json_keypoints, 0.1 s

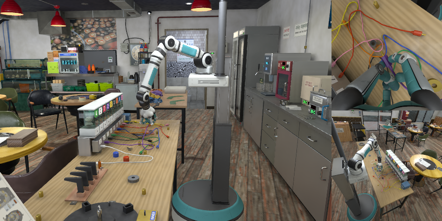R 440 225 939, -11 -50 -86, 20 83 -52, 39, tips 0 28 100, 15 -1 146, 16 22 108, -16 22 108, -12 -1 145. Base. Camera 106 2040 1418, 12 -97 -21, -99 -12 -1
{"arm": {"points": [454.0, 285.5, 1042.0, 434.4, 200.6, 954.4, 446.0, 249.5, 924.1], "thumb": [0.0, 27.9, 99.9], "index": [14.9, -1.0, 145.6], "middle": [15.8, 22.0, 108.2], "ring": [-16.2, 21.7, 108.0], "little": [-11.7, -1.0, 144.9]}, "base": [0.0, 0.0, 0.000]}

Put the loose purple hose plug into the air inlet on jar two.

{"arm": {"points": [460.1, 298.1, 1069.4, 454.0, 210.7, 982.4, 457.7, 260.5, 951.8], "thumb": [0.0, 27.7, 99.6], "index": [-1.1, 0.6, 136.9], "middle": [15.3, 22.0, 108.9], "ring": [-16.1, 22.1, 108.3], "little": [4.6, 0.4, 135.3]}, "base": [0.0, 0.1, 0.000]}
